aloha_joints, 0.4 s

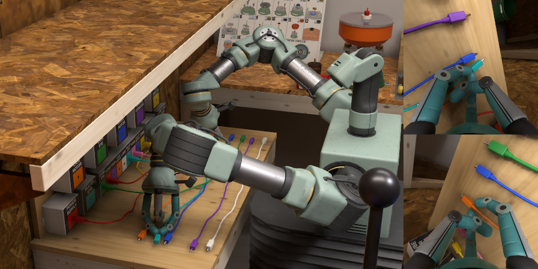R joints 123 26 -125 101 -124 124 109, 492 -277 19, 1 -59 -81, 0 81 -59, 27, tips 0 28 102, 16 9 147, -16 10 146. L joints 121 28 -121 103 -124 134 117, 453 271 15, -12 57 -81, -18 79 58, 12, tips 0 -28 102, 7 -3 144, -7 -2 144. Torso joints 46. Base. Camera -33 1433 846, 28 -86 -42, -95 -30 -1
[2.108, 0.482, -2.105, 1.795, -2.159, 2.334, 2.045, 0.09, 0.000, -0.028, 0.102, 0.007, -0.003, 0.144, -0.007, -0.002, 0.144, 2.151, 0.452, -2.178, 1.764, -2.159, 2.170, 1.898, 0.19, 0.000, 0.028, 0.102, 0.016, 0.009, 0.147, -0.016, 0.010, 0.146, 0.046, 0.000, 0.000, 0.000]

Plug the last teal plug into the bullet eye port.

[2.108, 0.482, -2.105, 1.796, -2.159, 2.335, 2.046, 0.00, 0.000, -0.028, 0.100, -0.003, -0.001, 0.139, 0.003, -0.001, 0.139, 2.144, 0.455, -2.179, 1.767, -2.161, 2.165, 1.902, 0.08, 0.000, 0.028, 0.102, 0.002, 0.001, 0.142, -0.003, 0.002, 0.142, 0.046, 0.000, 0.000, 0.000]
